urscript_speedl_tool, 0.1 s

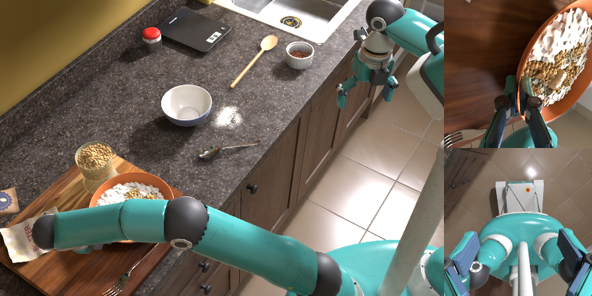R 306 864 880, 0 100 0, 98 0 18, 96. L -292 1115 687, 27 84 47, 41 -54 73, 3. Camera 2088, -1 76 65, 100 2 0

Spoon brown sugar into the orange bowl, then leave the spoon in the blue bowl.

speedl(in_tool([0.000, 0.000, 0.000, 0.00, 0.00, 0.00]), a=5) # right
rq_move(0) # right
speedl(in_tool([-0.008, 0.005, -0.015, 0.00, 0.00, 0.00]), a=5) # left
rq_move(255) # left
